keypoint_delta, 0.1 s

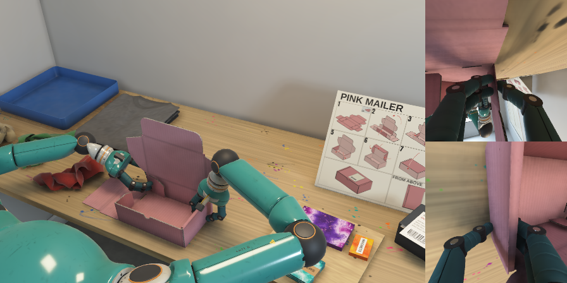R -60 927 969, -27 94 21, -82 -34 46, 7, tips 0 -13 145, 12 12 145, -12 11 146. L -231 914 1107, 84 47 -27, 40 -19 90, 3, tips 0 8 146, 12 -13 146, -12 -11 143. Base. Camera 954, -2 57 82, 100 4 0

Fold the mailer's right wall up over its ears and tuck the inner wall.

R501503500493497504505502497t500502500i500498499m500495498 L502496505496507494489505484t500504499i500496500m500496500
